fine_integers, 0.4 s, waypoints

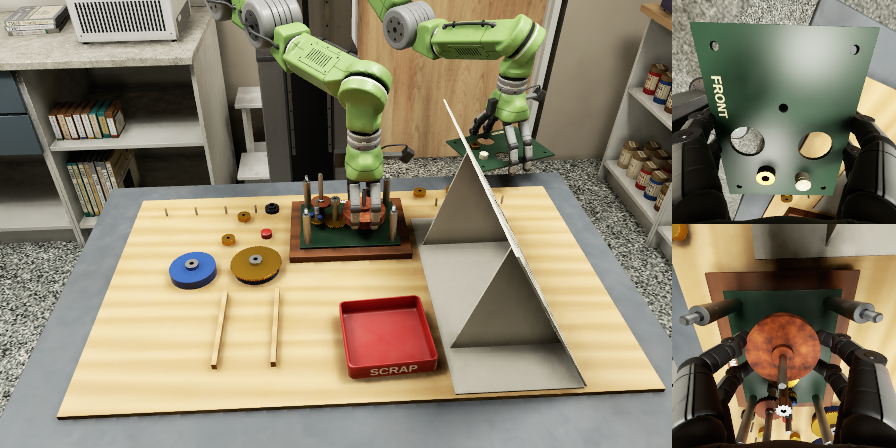R 558 46 62, 0 0 -100, 100 -9 0, 70, tips 19 -44 147, 18 42 146, -18 39 146, -18 -42 146. L 395 383 66, 0 0 -100, 97 25 0, 126, tips 18 74 145, 18 -76 144, -18 -76 144, -18 73 145. Base. Camera 1405 -113 698, -78 10 -61, 14 99 -2
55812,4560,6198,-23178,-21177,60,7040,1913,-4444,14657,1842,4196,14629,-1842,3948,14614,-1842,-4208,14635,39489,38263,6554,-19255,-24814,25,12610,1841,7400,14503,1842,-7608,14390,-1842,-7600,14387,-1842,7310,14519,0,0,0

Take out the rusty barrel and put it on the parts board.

55752,4643,10314,-23176,-21173,12,5546,1846,-512,13599,1842,-1642,12049,-1842,-1716,12024,-1842,1708,11949,39422,38253,6822,-19258,-24815,11,11891,1837,2011,14802,1842,-1000,14592,-1842,-676,14500,-1842,1312,14719,-7,14,3
